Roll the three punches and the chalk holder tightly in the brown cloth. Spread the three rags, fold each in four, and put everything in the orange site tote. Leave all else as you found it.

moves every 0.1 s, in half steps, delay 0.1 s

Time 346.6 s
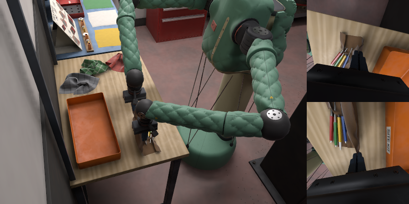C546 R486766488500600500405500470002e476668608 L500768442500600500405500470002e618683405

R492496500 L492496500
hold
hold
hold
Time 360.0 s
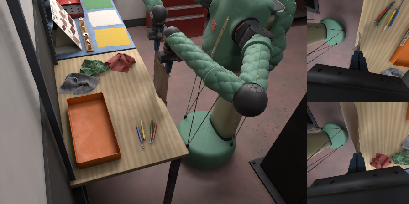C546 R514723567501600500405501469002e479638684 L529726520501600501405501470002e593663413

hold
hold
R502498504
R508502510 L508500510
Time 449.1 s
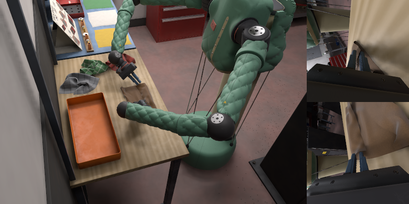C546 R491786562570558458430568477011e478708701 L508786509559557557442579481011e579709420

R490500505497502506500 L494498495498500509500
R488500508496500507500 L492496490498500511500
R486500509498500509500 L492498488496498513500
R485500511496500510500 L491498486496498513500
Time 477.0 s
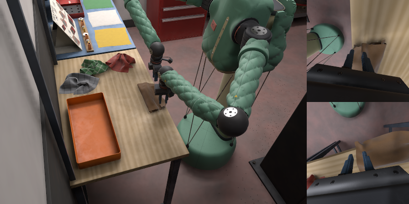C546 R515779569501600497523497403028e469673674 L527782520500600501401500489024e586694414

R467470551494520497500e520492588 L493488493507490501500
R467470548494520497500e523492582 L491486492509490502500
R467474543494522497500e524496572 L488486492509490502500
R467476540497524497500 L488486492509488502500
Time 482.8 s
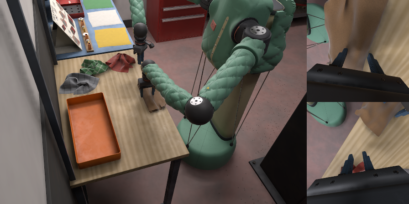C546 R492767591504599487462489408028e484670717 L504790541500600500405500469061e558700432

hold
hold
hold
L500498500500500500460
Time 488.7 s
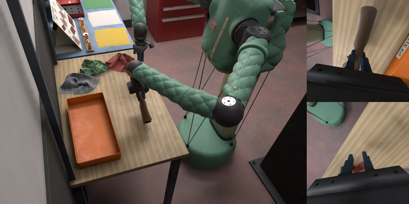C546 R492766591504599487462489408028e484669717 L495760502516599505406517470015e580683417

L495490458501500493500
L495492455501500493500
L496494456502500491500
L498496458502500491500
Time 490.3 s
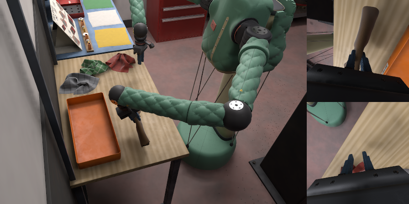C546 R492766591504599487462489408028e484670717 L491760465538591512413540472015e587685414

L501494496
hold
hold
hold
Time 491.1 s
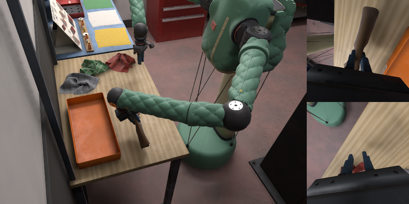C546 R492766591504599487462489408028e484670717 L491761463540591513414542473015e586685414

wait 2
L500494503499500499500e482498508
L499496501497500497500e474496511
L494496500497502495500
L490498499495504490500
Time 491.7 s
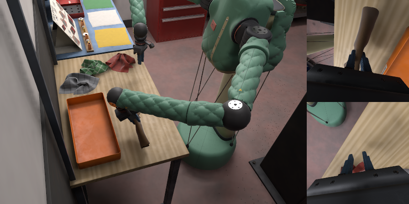C546 R492766591504599487462489408028e484670717 L491761463541591512414542472015e586684414

L486500498492506488500
L484502497491508486500
L484502497491508484500
L484502497491508484500
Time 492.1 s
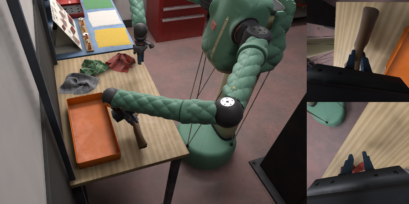C546 R492767591504599487462489408028e484670717 L488762462548587507416548474015e578684417

L484502497492508485500e435498536
L487502496492506485500e441494536
L490504499492506485500e441492536
Re495502493 L496508502496504486500e447494535
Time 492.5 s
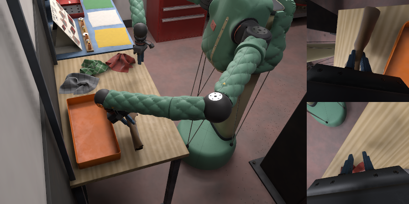C546 R492767591504599487462489408028e484670717 L484764461558581499421556475015e569683423

L503512503499504486500e452498532
L509514502501502487500e459506528
L510514504501502487500e462504528
L513516504501500487500e462504528
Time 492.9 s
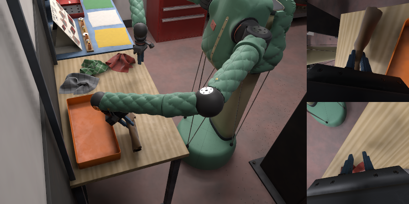C546 R492766591504599487462489408028e484669717 L484767461566575497426563477015e563681427

L514516505501500487500
L516512506502500489500
L520512507502502491500
L523508507502500491500
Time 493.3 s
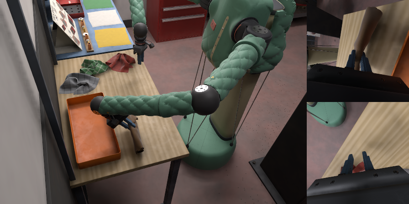C546 R492767591504599487462489408028e484669717 L487771462572569498432570478015e559682429

L525508509501500493500
L525506509501500493500
L525504509503500494500
L525506509503500494500
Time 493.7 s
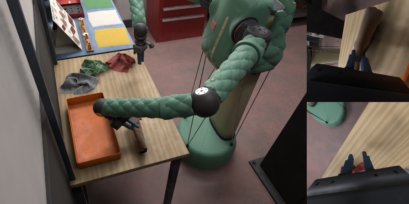C546 R492766591504599487462489408028e484669717 L491774463575566498435573479015e560684428

L525506509501500493500e489510509
L525506509501500493500
L525504509
L526504507501500496500
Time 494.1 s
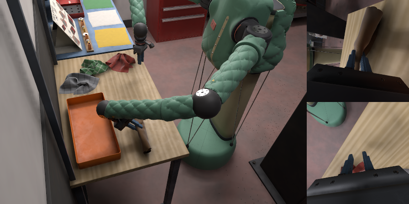C546 R492766591504599487462489408028e484669717 L496776465578563499439576480015e561685428

L526502507
L526502510
L526502510500500497500
L525502509
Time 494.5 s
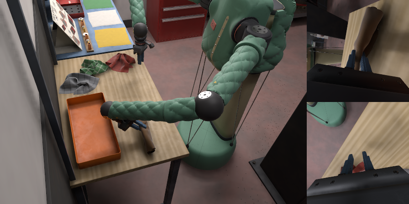C546 R492766591504599487462489408028e484669717 L501778466579561500440577481015e564686426

L525502509
L525502509e495508503
L526502510e495502503
L525500509500498497500
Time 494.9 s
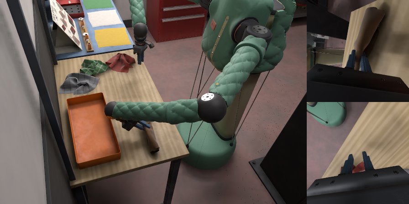C546 R492767591504599487462489408028e484669717 L506779468579561499440578481015e567687424

L522496509
L519500506
L512498505
L507498504
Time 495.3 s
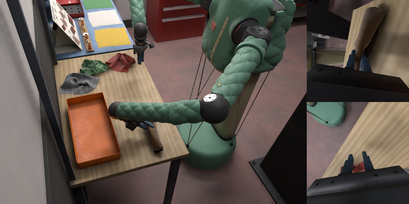C546 R492766591504599487462489408028e484669717 L510780470580560500441578480015e569687423

hold
R501498501
hold
hold
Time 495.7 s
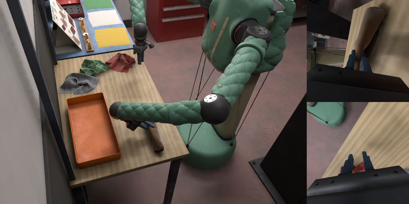C546 R492767591504599487462489408028e484669717 L511781470580560500441579480015e569687423

hold
hold
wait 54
R504498496500502500478
R509498487499506501500
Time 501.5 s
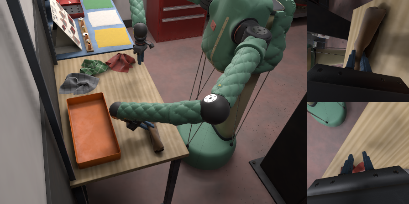C546 R492767591504599487462489408028e484669717 L511781470580560500441579480015e569687423

R517500469497512503500
R522500455496516504500
R527502443496520507500e468506437
R531502439495522509500e468506425
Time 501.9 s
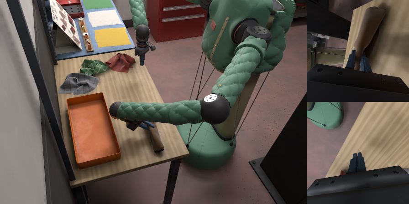C546 R495767585501599485455487411002e481670711 L511781470580560500441579480015e569687423

R532502437493522507500e470514422
R532502437495522506500e470516425
R532500437495524506500e473520416
R532500435493524507500e474520415
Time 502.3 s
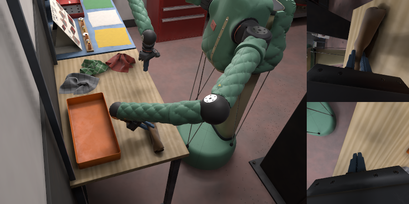C546 R501768572493598482442482420002e475672697 L511781470580560500441579480015e569687423

R531502439493524507500e479526419 L501494501
R531502439493524507500e481528416
R531502436493522507500e483526415
R529504438492520509500e487526413
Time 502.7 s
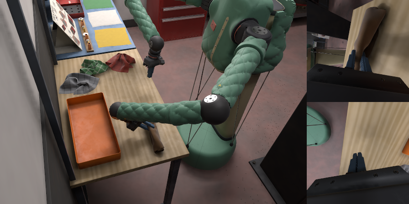C546 R507769558485597480430475433002e470675679 L511781470580560500441579480015e569687423

R529508438491520510500e488528414
R528510439491518510500
R528512436488516511500
R526514438486514512500
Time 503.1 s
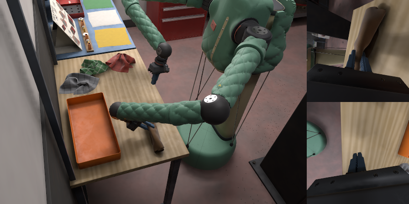C546 R512770544476594478423467445002e468680661 L511780470580560500441579480015e569686423

R525512439488514513500
R526514438488514513500e505536413
R526514435489514512500
R525514436489514512500
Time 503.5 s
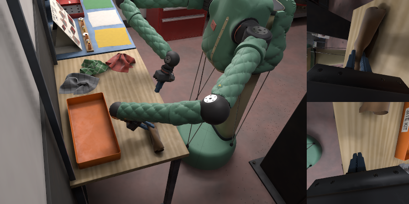C546 R517774531465590473421456456002e468688644 L511781470580560500441579480015e569686423

R526512438488514513500
R527514441488514513500
R524516438488514513500
R519520439489512512500e524534422
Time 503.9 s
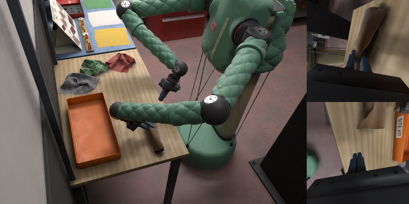C546 R522777517455584470422447468002e471696626 L511781470580560500441579480015e569687423

R515526441491506513500
R511530446494502513500
R509532449495502512500
R506528454496500510500
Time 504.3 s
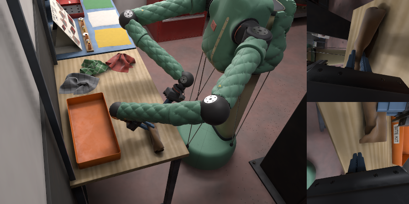C546 R525783504446578468425438476002e476702610 L511781470580560500441579480015e569686423

R505520467496500507500
R505508483
R503502494499500501500
hold
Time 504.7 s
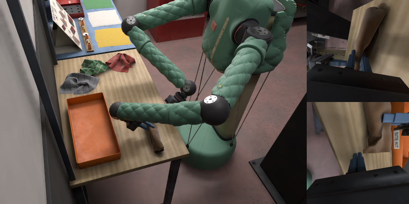C546 R526788496441574467429434478002e479706603 L511781470580560500441579480015e569686423

hold
hold
hold
hold
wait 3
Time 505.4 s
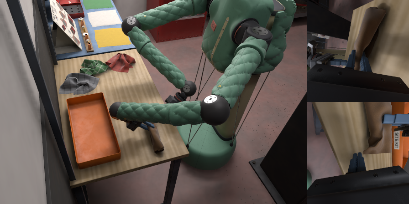C546 R526788496441574467429434478002e480706602 L511781470580560500441579480015e569686423

R500494503
R497490503 L501490501
R496486502 L501486501
R493482502 L500484503
R492482500 L500484503
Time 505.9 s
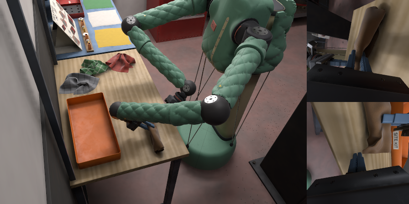C546 R526787496441574467429433478002e479705603 L511780469580560500441579480015e569686423

R489482501499498501500 L500484503
R487484499 L501486501
R487488499 L501488501
R489492498 L502490504
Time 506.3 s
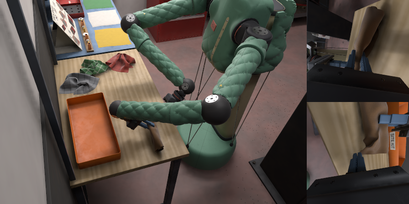C546 R523784496441573466429433477002e478703604 L511778470580560500441579480015e569685422

R487496496 L502490504
R486498498
R484498497
R484500497 L503494503
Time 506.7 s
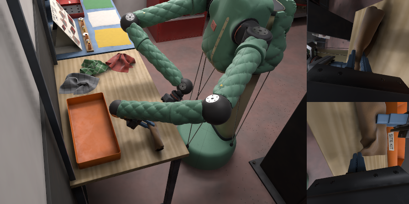C546 R520784495441573466429433477002e478702605 L511777470580560500441579480015e570685422

R484500497 L503492503
R483500498 L503492503
R484500497500500503500
R484502497499500504500 L504496504
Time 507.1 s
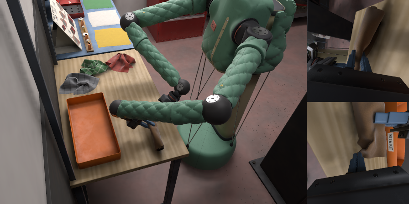C546 R516784493441573466429433477002e477702606 L511777470580560500441579480015e570685422

R486504498499500504500
R484504497497500506500e501498496
R484504497497500506500 L502496504
R484504497497500506500 L504496504
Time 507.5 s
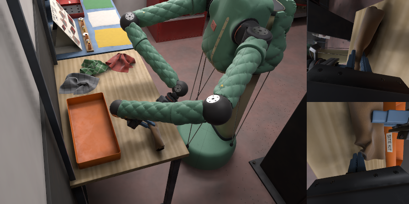C546 R513786492439571466431431478002e477701606 L512777470580560500441579480015e570685422

R486506498497500506500 L504498504
R486504498497500506500 L504498504
R486502498499500504500 L504498504
R486502498499500504500 L504500504
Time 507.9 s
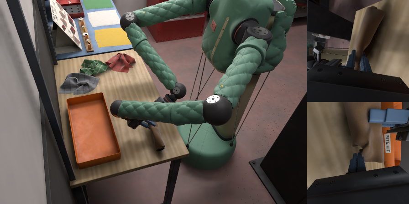C546 R509787491436568464434427479002e477702606 L512777470580560500441579480015e571685422

R487500496499500504500 L504500504
R491500498 L503500503
R494498500 L503498503
R499498501
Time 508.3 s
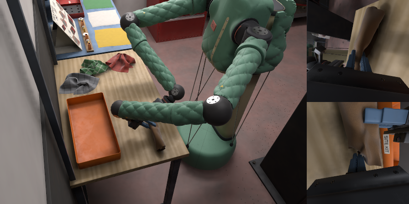C546 R506788490434566464436426479002e478702605 L513778470580560500441579480015e571686422

hold
L501494501
hold
hold
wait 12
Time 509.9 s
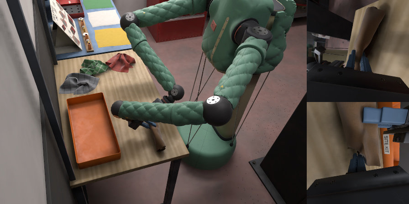C546 R506788490434566464436426479002e478702606 L513779470580560500441579480015e571686422

hold
hold
hold
hold
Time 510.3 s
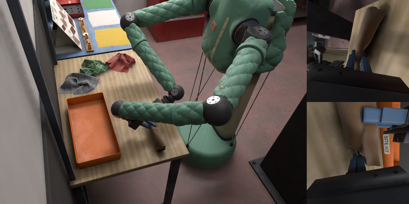C546 R506788490434566464436426479002e478702606 L513779470580560500441579480015e571686422

hold
hold
hold
hold
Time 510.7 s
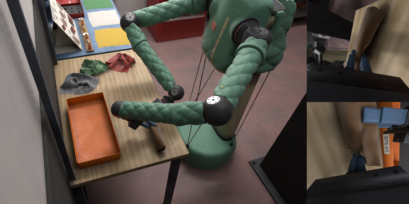C546 R506788490434566464436426479002e478702606 L513779470580560500441579480015e571686422

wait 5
R499498507
R496498513 L500496503
R495496520 L502498504
R494496527 L503500503
